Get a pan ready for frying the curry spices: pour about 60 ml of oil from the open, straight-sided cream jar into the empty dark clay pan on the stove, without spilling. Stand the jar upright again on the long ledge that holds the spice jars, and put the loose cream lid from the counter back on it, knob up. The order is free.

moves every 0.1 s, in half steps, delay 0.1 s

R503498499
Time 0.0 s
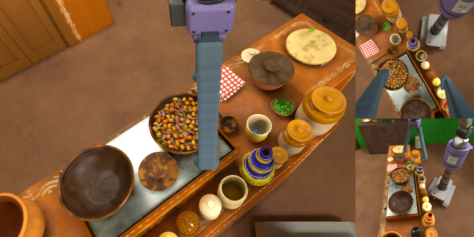C560 R506629324500600500499500400190e597484277

R503500499500504500500
R505506499500508500493
R512516495500516500500
R517526494500526500494
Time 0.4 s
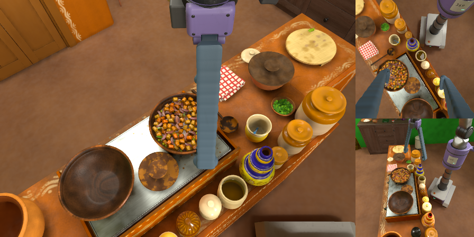C560 R507630324500600500494500400183e597484277

R520532493500534500500
R521538492500536500494
R522540490500536500500
R522540490500538500494
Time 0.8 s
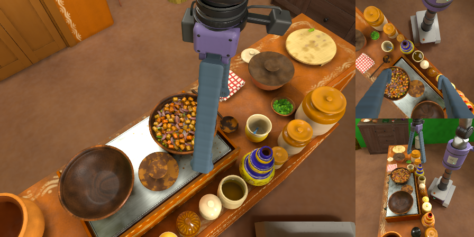C560 R511638322500600500470500405171e597484277

R524538491500538500500
R524538491500538500494
R522540490500538500500
R522540490500538500494
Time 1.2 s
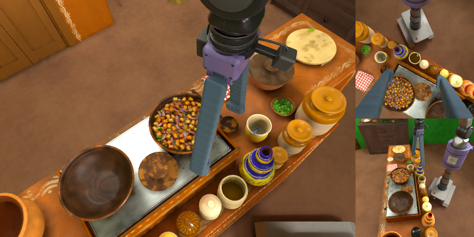C560 R515647320500600500444500417159e597484277

R521540492500538500500
R523538493500538500494
R524538491500538500500
R522538490500536500494
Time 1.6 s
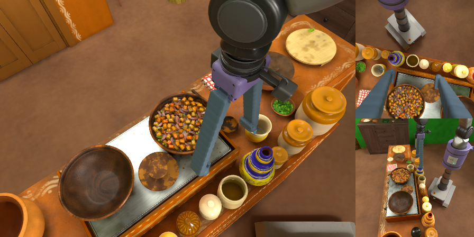C560 R520657318500600500422500437147e596484278

R522540490500536500500
R521540492500538500494
R521540492500538500500
R524540491500538500494
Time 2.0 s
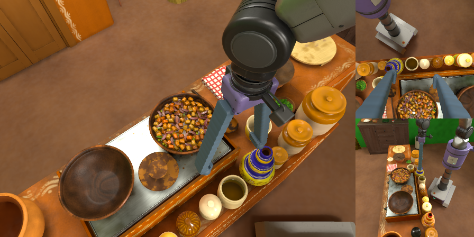C560 R524666316500600500408500461135e595485279

R524538491500538500500
R522538490500538500495
R522540490500536500500
R521540492500536500495
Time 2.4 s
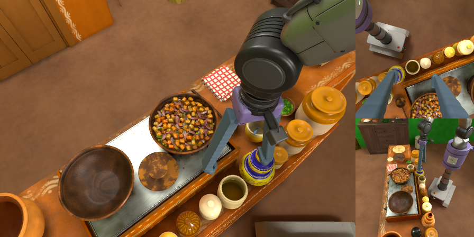C560 R529675314500600500401500489124e592487281

R521542492500534500500
R518546492500530500497
R515554495500526500500
R513564494500522500500
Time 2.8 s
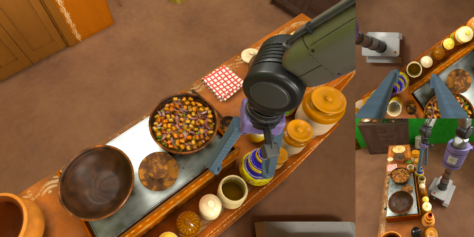C560 R533686312500600500401500514116e588490283

R509576496500516500500
R508588498502512501500
R505590499
R503582499501502503500
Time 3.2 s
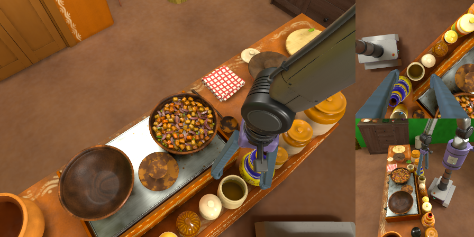C560 R535704312501600500403501525116e578498289

R503560499
R503538499
R503518499
R503504499500500500500
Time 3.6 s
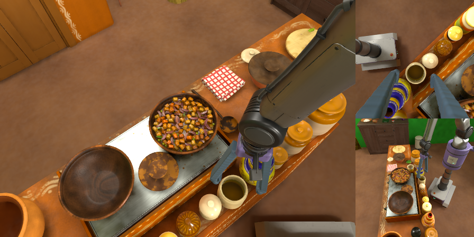C560 R535716311500600500403500525116e568507294

hold
R500496500
hold
R500504500
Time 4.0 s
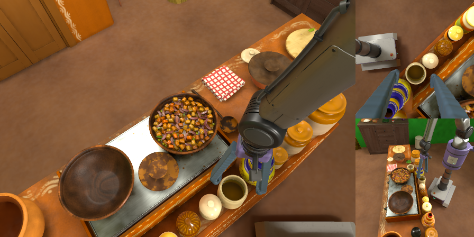C560 R535716312500600500403500526116e568508294

R497512498500502500503
R495524497
R494534499500502500500
R496544500
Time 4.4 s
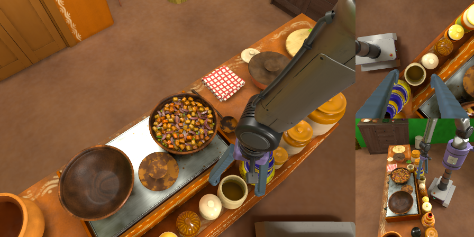C560 R534720311501600500404501526119e565511295

R497550501
R500554500
R502556501501502503500
R503554499
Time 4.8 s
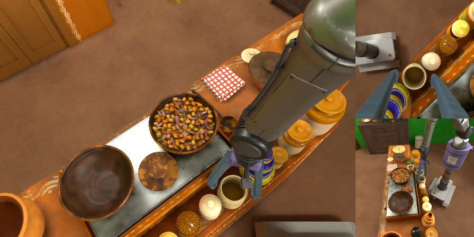C560 R533732311501600500404501527119e558520298

R503554499
R503554499
R502554501
R502548501
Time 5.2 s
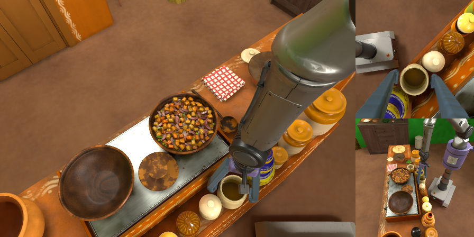C560 R533745311500600500404500528119e551530302

R500538500
R501532498
R500528500
R502526501
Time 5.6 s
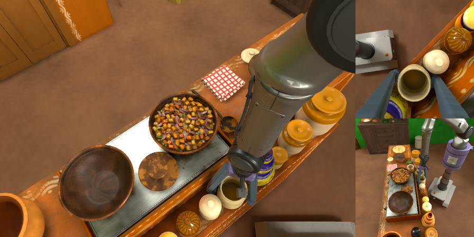C560 R533754311500600500404500528119e546539304

R502520501500500500500
R503512499
hold
R500498500
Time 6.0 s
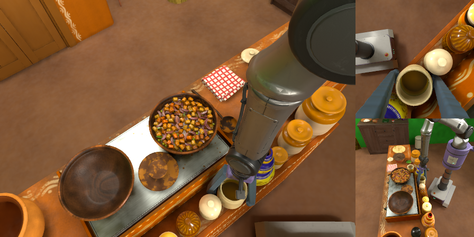C560 R533758311500600500404501528119e544544306

R500496500500500500460
R500496500500500500460
R502496501500500500460
R502496501502500501490
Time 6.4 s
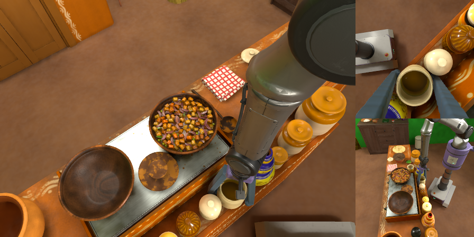C560 R533758311501600500404501528111e544544306

R502494501502500501490
R500486500500500500490
R500472500
R503450499
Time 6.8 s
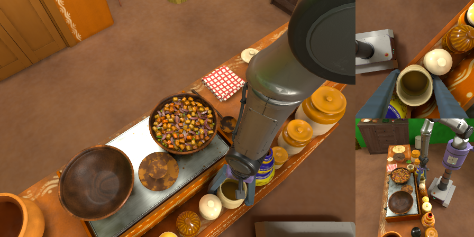C560 R533757311501600500404501528110e544544306

R503434499
R503420499
R503418499
R503420499500500500500
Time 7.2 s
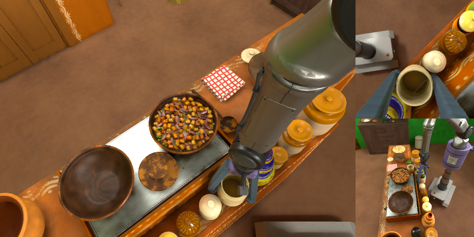C560 R533744311500600500404500528110e549533303

R502418501
R502406501
R503398499
R501406498
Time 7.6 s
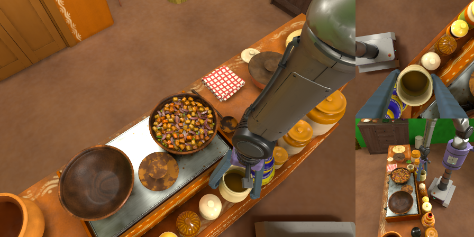C560 R533727311500600500404500528110e559519298

R501422498
R502444501
R502462501
hold
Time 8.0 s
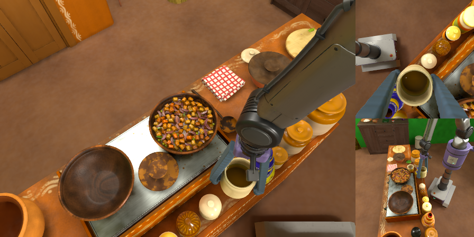C560 R533714311500600500404500528110e568507293

hold
hold
hold
hold
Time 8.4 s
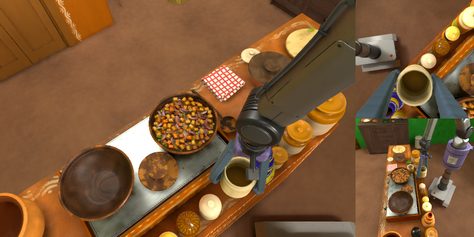C560 R533713311500600500404500528110e569506292

hold
R503488499
hold
R503488499
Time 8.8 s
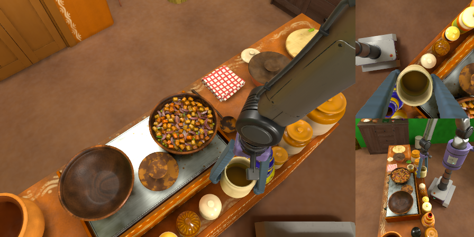C560 R533713311500600500404500528110e569506292

hold
hold
R497482501
R488472500
